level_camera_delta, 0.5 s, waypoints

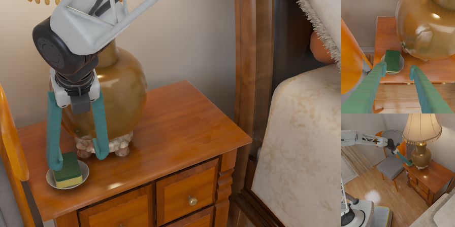R -212 666 745, -16 92 37, 93 1 38, 80. Camera 799, 1 59 81, 100 -1 0

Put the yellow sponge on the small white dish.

R535470480499500499500
